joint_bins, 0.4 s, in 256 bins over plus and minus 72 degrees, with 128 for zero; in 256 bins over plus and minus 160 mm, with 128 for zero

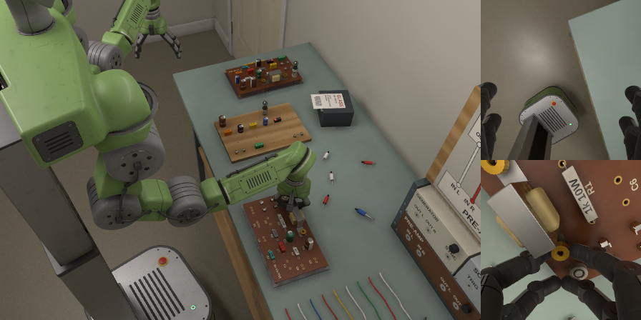R joints 14 -24 70 55 47 -117 -107, 484 -263 46, 12 11 -99, -68 73 0, 16, tips 18 -16 147, 18 16 147, -18 7 145, -18 -8 145. L joints 35 -12 96 26 125 142 -126, 441 447 190, 0 0 -100, 80 -60 0, 126, tips 18 74 147, 18 -74 147, -18 -74 147, -18 74 147. Torso joints 793. Base. Camera -60 -759 1124, 37 52 -77, 81 -59 -1

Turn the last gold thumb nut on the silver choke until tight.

128 139 120 125 143 105 57 41 128 125 128 128 130 128 128 132 128 128 124 129 128 128 128 128 128 128 128 255 128 128 128 128 128 128 128 128 128 128 128 128 128 128 128 128
